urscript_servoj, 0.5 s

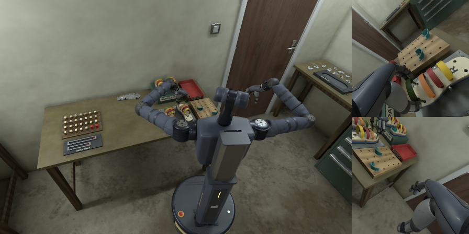R joints 84 83 -64 116 99 -71 -1, 461 -331 169, 0 0 -100, 82 57 0, 82, tips 15 -2 124, 24 95 125, 6 95 125, -10 41 66, -21 39 59. L joints 80 50 -76 92 105 -65 -35, 555 171 65, 0 0 -100, -29 96 0, 61, tips 15 -9 125, 24 -84 125, 7 -85 125, -10 -43 56, -22 -42 51. Torso joints 594. Base. Camera -714 337 1143, 71 -7 -70, -6 -100 4
servoj([1.4643, 1.4468, -1.1115, 2.0206, 1.7248, -1.2465, -0.0190]) # right
rq_move(37) # right
set_thumb([0.015, -0.002, 0.124]) # right
set_index([0.024, 0.095, 0.125]) # right
set_middle([0.006, 0.095, 0.125]) # right
set_ring([-0.010, 0.041, 0.066]) # right
set_little([-0.021, 0.039, 0.059]) # right
servoj([1.4019, 0.8697, -1.3316, 1.6110, 1.8267, -1.1402, -0.6130]) # left
rq_move(94) # left
set_thumb([0.015, -0.009, 0.125]) # left
set_index([0.024, -0.084, 0.125]) # left
set_middle([0.007, -0.085, 0.125]) # left
set_ring([-0.010, -0.043, 0.056]) # left
set_little([-0.022, -0.042, 0.051]) # left
set_torso([0.594])
set_base([0.000, 0.000, 0.0000])

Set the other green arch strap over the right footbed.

rq_move(38) # right
set_index([0.023, 0.095, 0.125]) # right
set_middle([0.006, 0.096, 0.125]) # right
set_ring([-0.010, 0.040, 0.066]) # right
servoj([1.3809, 0.8671, -1.3347, 1.6068, 1.8240, -1.1322, -0.6277]) # left
rq_move(134) # left
set_thumb([0.016, -0.021, 0.123]) # left
set_index([0.023, -0.077, 0.125]) # left
set_middle([0.007, -0.079, 0.124]) # left
set_little([-0.021, -0.041, 0.051]) # left
set_base([0.000, 0.000, 0.0003])
